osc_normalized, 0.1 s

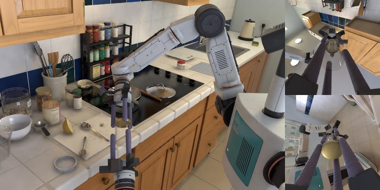R 539 -113 1102, 1 88 -48, 94 -18 -30, 55. L 540 -65 1077, 1 -88 47, 100 -3 -8, 54. Camera 598 690 1618, -13 -89 -44, -99 11 8

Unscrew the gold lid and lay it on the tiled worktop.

[0.000, -0.003, 0.001, 0.001, -0.211, 0.122, 0.26, -0.001, 0.001, 0.002, -0.001, 0.221, -0.117, 0.26]
